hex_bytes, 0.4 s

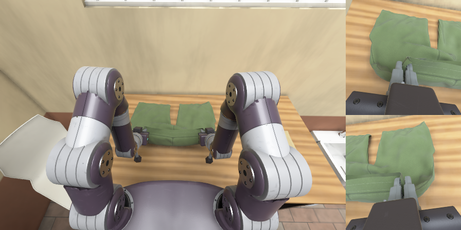R 158 662 389, -7 69 72, 100 0 9, 9. L -150 662 394, 8 68 73, 99 0 -12, 8. Base. Camera 1605, 0 80 60, 100 0 0

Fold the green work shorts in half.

5907D58058077A67DEF155948348017F97A4820F33800800800
